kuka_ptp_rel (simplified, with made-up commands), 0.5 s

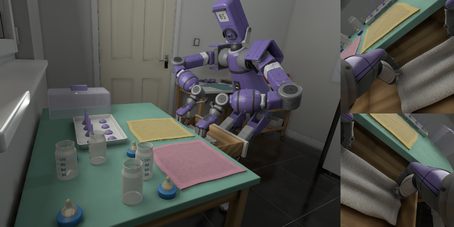R joints 110 13 -117 104 -144 73 -70, 461 37 712, -7 0 -100, 100 1 -7, 2, tips 15 41 122, 20 59 125, 4 58 125, -13 54 122. L joints 65 61 -63 118 26 -63 64, 464 228 713, -7 0 -100, -100 -1 7, 1, tips 16 -42 122, 22 -59 125, 4 -58 124, -12 -54 122. Torso joints 355. Base. Camera 1076 985 1142, -46 -84 -30, -89 46 7

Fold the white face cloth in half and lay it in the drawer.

R: PTP_REL {A1 3.19, A2 1.40, A3 1.64, A4 5.91, A5 0.91, A6 3.93, A7 1.25}
R: GRIP(0.0)
R: SET_thumb({thumb_x 0.6, thumb_y 1.9, thumb_z -0.4})
R: SET_index({index_x -0.2, index_y -1.0, index_z -0.4})
L: PTP_REL {A1 1.60, A2 2.90, A3 1.31, A4 5.82, A5 1.25, A6 -3.20, A7 1.14}
L: GRIP(0.0)
L: SET_ring({ring_x 0.0, ring_y 1.8, ring_z 0.0})
